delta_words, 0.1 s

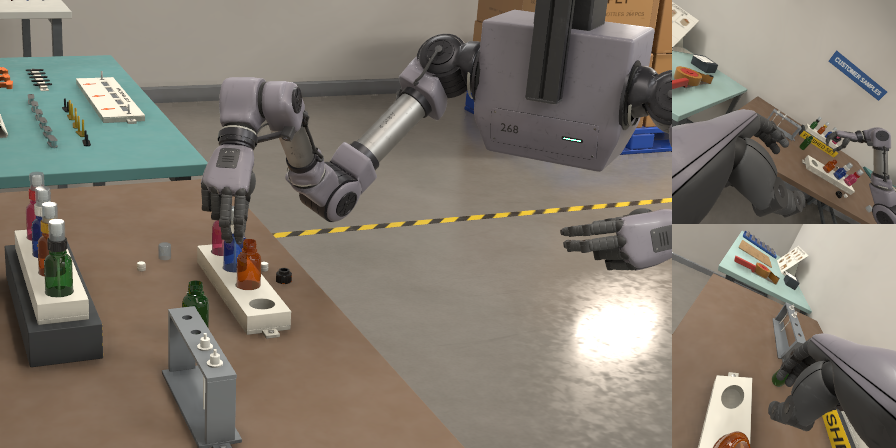R -128 629 1642, 2 100 -1, -14 -1 -99, 29, tips 15 25 124, 22 69 125, 5 69 126, -11 40 66, -27 38 60. L 397 537 1471, -68 34 65, 70 0 72, 62, tips 15 -8 124, 24 -86 126, 5 -85 125, -11 -40 66, -27 -37 59. Base. Camera 787, 2 35 94, 100 -5 0

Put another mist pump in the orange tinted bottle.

R up 1 near 2 open 1t500500500i500500500m500500500r500500500l500500500 L up 1 near 2 tipaway 0t500501500i500500500m500500500r500500500l500500500 B553513500
